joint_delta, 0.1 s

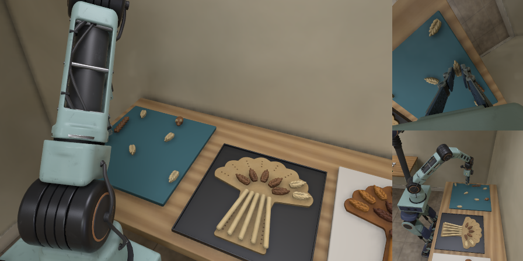R joints -17 42 30 94 -25 51 -104, 449 333 74, 0 1 -100, 32 95 1, 21. Torso joints 386. Base. Camera -148 -301 674, 72 35 -60, 43 -90 -1

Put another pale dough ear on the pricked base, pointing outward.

R531469481539524480552499
